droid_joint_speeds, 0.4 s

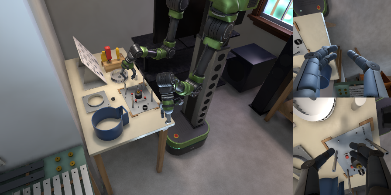R joints -17 3 116 -21 -85 -149, 506 -128 923, -1 1 -100, -95 31 2, 37, tips 0 -27 145, 12 26 146, -12 26 146. L joints 19 15 120 -35 -107 -141, 483 420 1030, 0 0 -100, 23 97 0, 25, tips 0 22 146, 12 -20 147, -12 -20 147. Torso joints 644. Base. Camera 852 984 1867, -29 -64 -71, -91 40 1

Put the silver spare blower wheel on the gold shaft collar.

[0.56, 0.02, -0.13, 0.15, 0.19, -0.21, 0.71, 0.000, 0.000, 0.000, 0.000, 0.000, 0.000, 0.000, 0.000, 0.000, 0.00, 0.00, 0.00, 0.00, 0.00, 0.00, 0.80, 0.000, 0.000, 0.000, 0.000, 0.000, 0.000, 0.000, 0.000, 0.000, 0.000, 0.000, 0.000, 0.000]
